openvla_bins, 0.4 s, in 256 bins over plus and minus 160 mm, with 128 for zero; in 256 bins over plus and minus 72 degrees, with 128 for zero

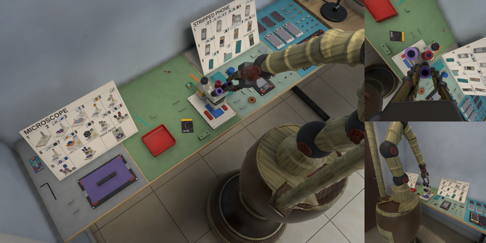R 212 -165 1264, -28 10 95, -5 -99 10, 30. Base. Camera 2092, 3 -46 -89

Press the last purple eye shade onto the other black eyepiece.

128 128 128 128 128 128 80 128 128 128
